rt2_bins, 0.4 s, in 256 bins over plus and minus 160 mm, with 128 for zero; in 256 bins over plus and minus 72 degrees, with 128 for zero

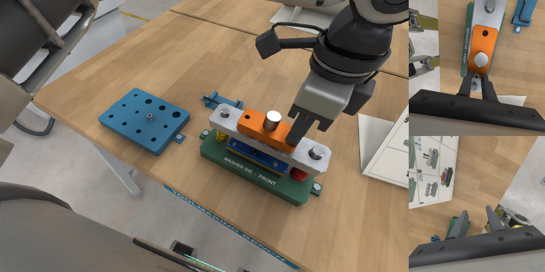R 280 -300 217, 1 0 -100, -91 -42 -1, 41. L 347 -51 142, 0 0 -100, 97 -24 0, 21. Base. Head 20 54. Camera 108 25 404, 55 20 -81, 34 -94 0

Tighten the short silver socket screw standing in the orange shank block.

0 128 128 128 128 128 128 161 128 128 128 129 128 210 206 128 128 128 128 128
